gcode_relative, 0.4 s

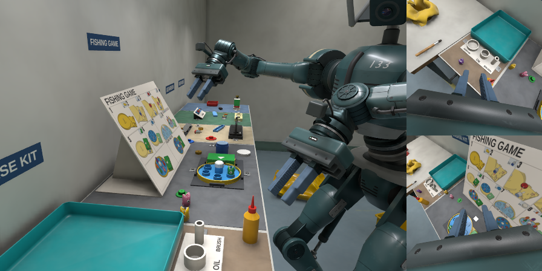R 533 -225 243, 62 38 -68, 53 -85 0, 35. L 506 240 140, 70 9 -71, 12 -99 -1, 26. Base. Camera 769 595 374, -29 -91 -30, -95 30 1

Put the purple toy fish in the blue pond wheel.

T2 G91 G1 X16.7 Y32.7 Z-34.0 A0.0 B-1.2 C-10.0 S33.6
